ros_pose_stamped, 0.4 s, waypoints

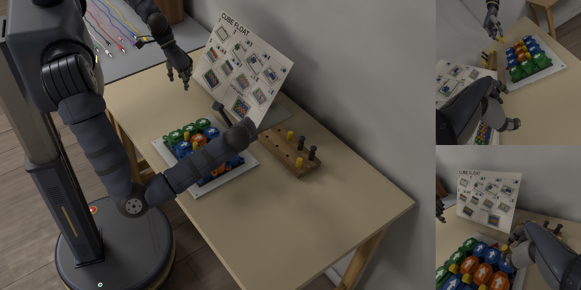R 485 -183 153, -25 55 -80, 91 42 1, 6, tips 15 33 124, 15 62 125, 7 45 62, -10 43 56, -22 42 51. L 385 138 128, 0 0 -100, -50 86 0, 41, tips 15 -8 125, 15 -85 125, 6 -43 74, -10 -40 66, -21 -39 60. Camera 186 -1048 1089, 19 65 -74, 96 -28 0
right_pose: {position: {x: 0.4851, y: -0.1828, z: 0.1528}, orientation: {x: -0.508, y: -0.801, z: -0.173, w: 0.266}}
right_gripper: {position: 0.0057}
right_thumb: {thumb_x: 0.0153, thumb_y: 0.0330, thumb_z: 0.1239}
right_index: {index_x: 0.0154, index_y: 0.0621, index_z: 0.1252}
right_middle: {middle_x: 0.0066, middle_y: 0.0454, middle_z: 0.0625}
right_ring: {ring_x: -0.0099, ring_y: 0.0426, ring_z: 0.0558}
right_little: {little_x: -0.0221, little_y: 0.0421, little_z: 0.0507}
left_pose: {position: {x: 0.3853, y: 0.1383, z: 0.1283}, orientation: {x: -0.260, y: 0.966, z: 0.000, w: 0.001}}
left_gripper: {position: 0.0414}
left_thumb: {thumb_x: 0.0154, thumb_y: -0.0077, thumb_z: 0.1246}
left_index: {index_x: 0.0151, index_y: -0.0851, index_z: 0.1254}
left_middle: {middle_x: 0.0061, middle_y: -0.0432, middle_z: 0.0738}
left_ring: {ring_x: -0.0098, ring_y: -0.0402, ring_z: 0.0659}
left_little: {little_x: -0.0214, little_y: -0.0391, little_z: 0.0596}

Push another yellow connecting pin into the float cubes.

right_pose: {position: {x: 0.4519, y: -0.1668, z: 0.1476}, orientation: {x: -0.517, y: -0.711, z: -0.280, w: 0.386}}
right_gripper: {position: 0.0000}
right_thumb: {thumb_x: 0.0161, thumb_y: 0.0414, thumb_z: 0.1216}
right_index: {index_x: 0.0171, index_y: 0.0544, index_z: 0.1226}
right_middle: {middle_x: 0.0065, middle_y: 0.0454, middle_z: 0.0625}
right_ring: {ring_x: -0.0100, ring_y: 0.0428, ring_z: 0.0558}
right_little: {little_x: -0.0214, little_y: 0.0413, little_z: 0.0511}
left_pose: {position: {x: 0.3851, y: 0.1384, z: 0.1282}, orientation: {x: -0.260, y: 0.966, z: 0.000, w: 0.001}}
left_thumb: {thumb_x: 0.0154, thumb_y: -0.0082, thumb_z: 0.1246}
left_index: {index_x: 0.0152, index_y: -0.0848, index_z: 0.1254}
left_middle: {middle_x: 0.0061, middle_y: -0.0432, middle_z: 0.0739}
left_ring: {ring_x: -0.0099, ring_y: -0.0402, ring_z: 0.0653}
left_little: {little_x: -0.0212, little_y: -0.0391, little_z: 0.0596}
